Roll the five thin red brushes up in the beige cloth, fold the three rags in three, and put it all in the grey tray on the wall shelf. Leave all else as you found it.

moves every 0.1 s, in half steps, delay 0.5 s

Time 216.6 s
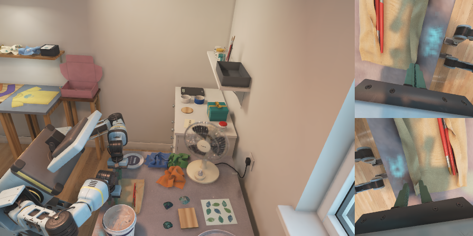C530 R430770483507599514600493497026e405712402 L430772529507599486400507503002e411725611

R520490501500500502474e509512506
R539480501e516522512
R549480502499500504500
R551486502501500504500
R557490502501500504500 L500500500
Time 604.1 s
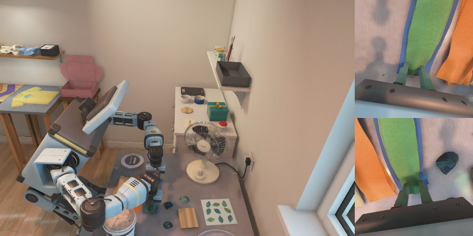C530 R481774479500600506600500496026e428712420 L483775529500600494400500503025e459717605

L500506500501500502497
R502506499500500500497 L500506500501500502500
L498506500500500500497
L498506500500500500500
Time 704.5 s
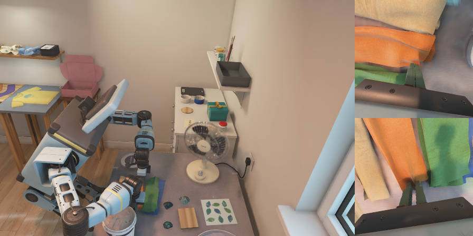C530 R459775477499599510600502497010e414714409 L465777528500600500503500600000e458714604

hold
hold
R500506498500500500508
hold
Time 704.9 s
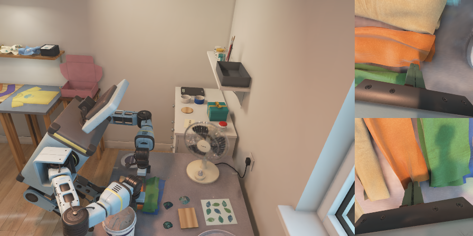C530 R459775477499599510600502497002e414714409 L465777528500600500503500600000e458714604

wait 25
L500506498
hold
hold
hold
hold
hold
hold
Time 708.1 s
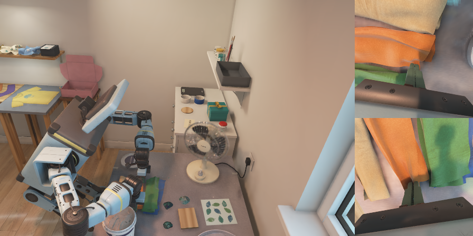C530 R459775477499599511600502497003e414714409 L465777528500600500503500600000e458714604

L500504498
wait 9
L500496500500500500536
L499486504500498500500
L494480507500488500500
L492480508500478502500
L489488510495472505500
L489494510492466508500
L492498506494442509500
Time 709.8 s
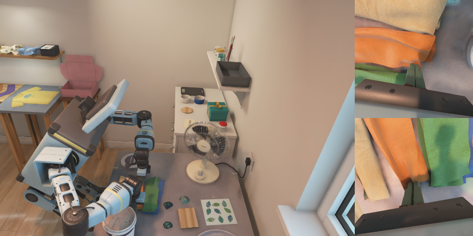C530 R459775477499599511600502497003e414714409 L465775528500600500503500600015e458713604

L496500501499418506500
L500502498503404505500e500492500
L502502499505402505500
L502500500505404505500
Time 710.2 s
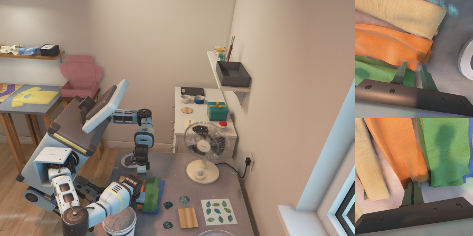C530 R459775477499599511600502497003e414714409 L462772530498600497483503598036e458712608

L500500500503406505500
L500500500503414503500
L500500500503426503500
L500500498501454502500
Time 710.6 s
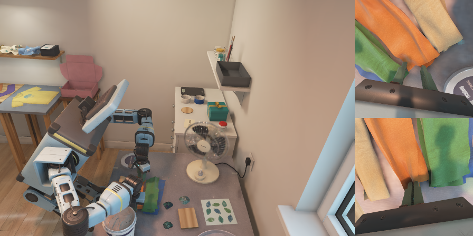C530 R459775477499599511600502497003e414714409 L462772530496600495426500567036e458712609

hold
hold
hold
L500506498
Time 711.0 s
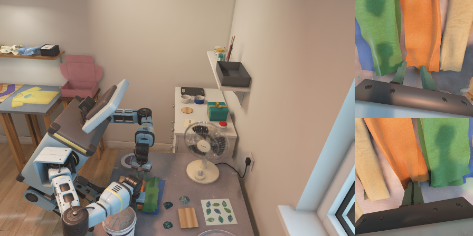C530 R459775477499599511600502497003e414714409 L462772530496600495401497511036e458712609

L501512496500500502500
L499516494
L499514494501500502500
L499512496
L500510498
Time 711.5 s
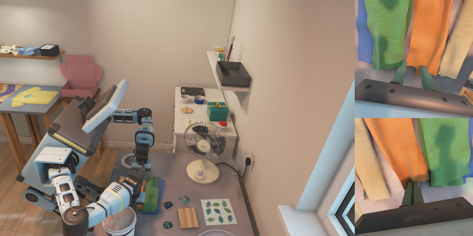C530 R459775477499599511600502497003e414714409 L462772530496600495400496503036e458712609

L502508500
L502508500
L500508500
hold
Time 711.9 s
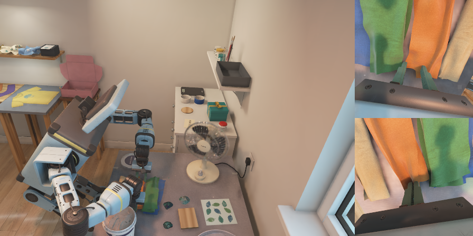C530 R459775477499599511600502497003e414714409 L462775529495600495400495503036e459714608

hold
L500508500500500508500
L500508500499500514500
L498508500499500512500
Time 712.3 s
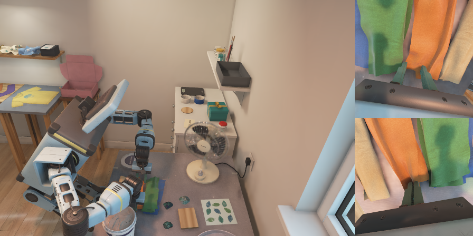C530 R459775477499599511600502497003e414714409 L462776529495600495400495503036e458714608

hold
hold
L498510500501500504497
hold
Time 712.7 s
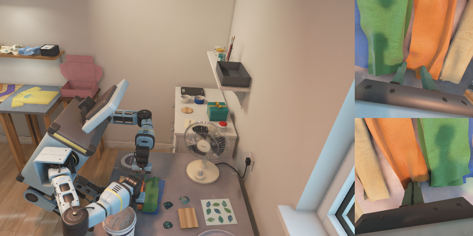C530 R459775477499599511600502497003e414714409 L462776529492600495400492503036e458715608

L496510501501502506497
L494510501
L494510501501500506497
hold
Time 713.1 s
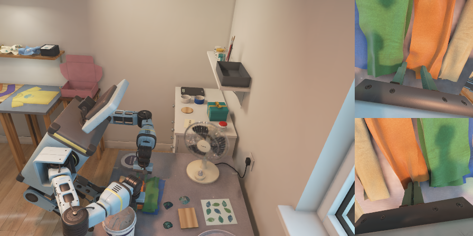C530 R459775477499599511600502497003e414714409 L462776529489599495401490503034e458715607

L498510501499500504497
hold
L498510500501500502497
L498510500501500502500
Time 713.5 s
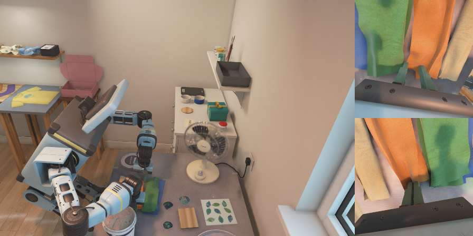C530 R459775477499599511600502497003e414714409 L462776529488599495401488504027e458716607

L498510500500500502497
hold
L498508501500500502497
hold
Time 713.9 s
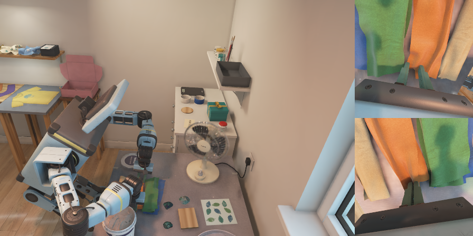C530 R459775477499599511600502497003e414714409 L462776529487599495401487503021e458716607

L498508500501500502497
hold
L498508500500500502497
hold
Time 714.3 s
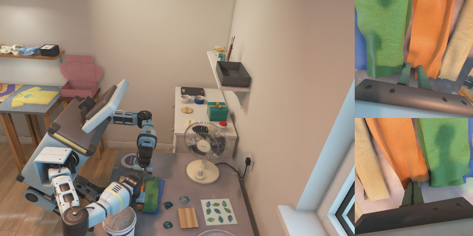C530 R459775477499599511600502497003e414714409 L462776529487599495401487503015e458716607

L500508500500500502497
Le500496498
Re503494503
hold
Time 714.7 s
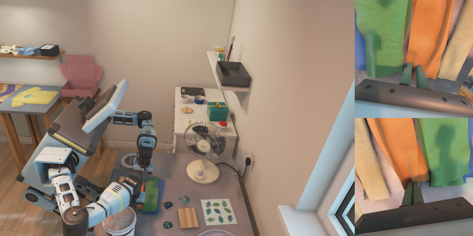C530 R459775477499599511600502497003e414714409 L461776529486599495401486503009e458716607

hold
hold
R500500500500500500505 L500504502500500498497
R500496500 L500500502499500496500
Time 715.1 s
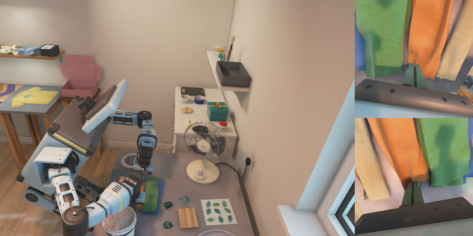C530 R459775477499599511600502497003e414713409 L461776529486599495401486503004e459715607

R500494500 L500496500499500496500
R500488502 L500492500497500495500
R500480502 L498482500497500495500
R499474504500500502500 L498472501497500495500
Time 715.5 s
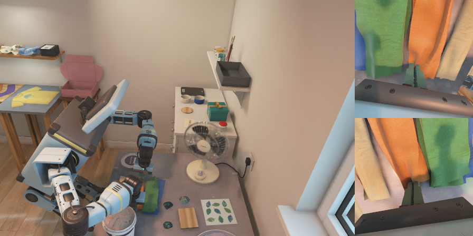C530 R459775477499599511600502497003e414713409 L461776529486599495401486503004e459715607

R498470501 L498468501497500495505
R498470501 L498470501499500496500
R497470503 L498472500499500496500
R495470503500500502500 L498470500497500495500
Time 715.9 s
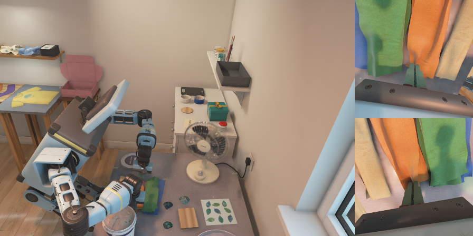C530 R459773477499599511600502497003e414712409 L461774529489599493401490503002e459714609

R497470503 L498470501497500495500
R498472501 L496472501499500496500
R498484501 L498482501
L500494500
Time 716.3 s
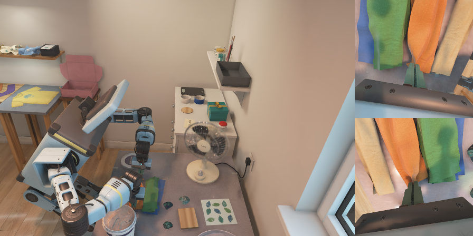C530 R458766478498599510600502497003e414710409 L461767529493599491400493504002e458710610

R500500500
L500502500498500500500
hold
L500500500
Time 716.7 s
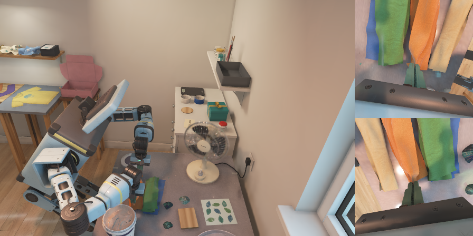C530 R458761478497599510600503497003e415708410 L460762529496599490400496504002e458706611

hold
R500496500 L500496500
R500478500502500500500 L498478500
R500458500504500501500 L498456500498500500500
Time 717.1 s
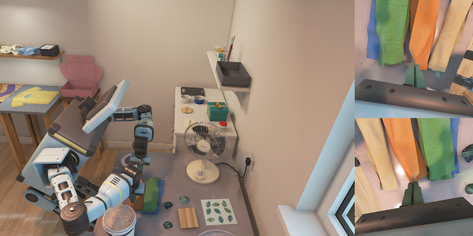C530 R458761478497599510600503497003e415708410 L460762529496599489400496504002e458707612

R498446500e496478499 L498446500
R498446500502500500500e496476501 L498446501498500501500e498482501
R500446502504500501500e496480501 L498446500496500501500e495472503
R498446501e496482499 L500446500
R500442500502500500500 L500442500498500501500
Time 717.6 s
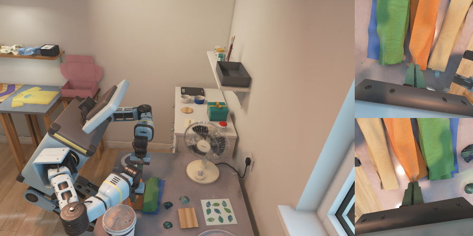C530 R458758478497599511600503497003e414707409 L460759529496599489400496504002e458704612

R500442500501502502500 L498444501
R500442502503502503500 L500444500498498501500
R500442502 L500442500497500503500
R500442500501500502500 L500440500497500503500
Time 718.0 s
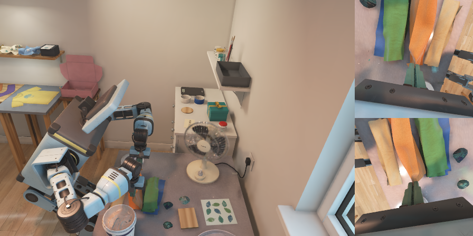C530 R457746478497599514600504497003e413702410 L459747529496599487400496504002e457698613

R502442500503500503500 L500440500
R502442500e505472512 L500442500498500501500
R500446500501500502500 L500446500
R500466500 L500466502500500502500
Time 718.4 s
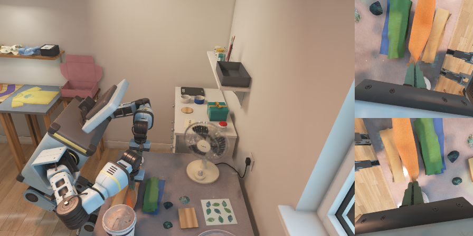C530 R457733478496599515600505496003e414698411 L459734529495599485400495503002e456693613

L500488500
R500500500
hold
hold
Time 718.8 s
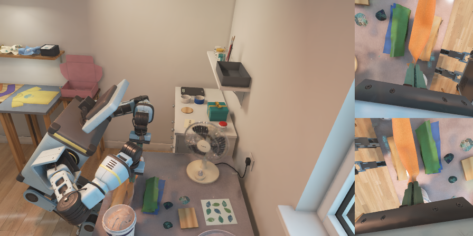C530 R457721478494598517600506496003e415693413 L459722529493598483400493504002e454687612

hold
hold
hold
hold
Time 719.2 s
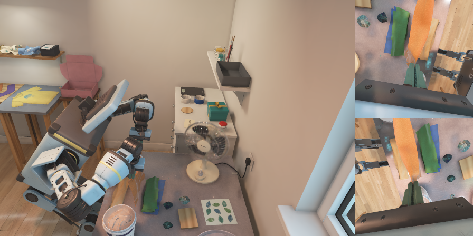C530 R457718478494598517600507496003e415692413 L459719530492598483400493504002e454687612

hold
hold
hold
hold
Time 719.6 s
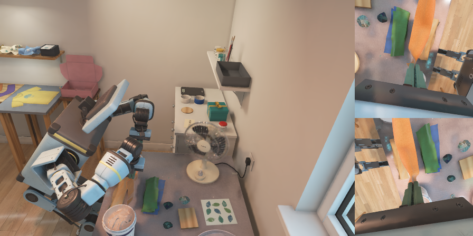C530 R457718478494598517600507496003e415692413 L459719530492598483400493504002e454687612

hold
hold
hold
hold
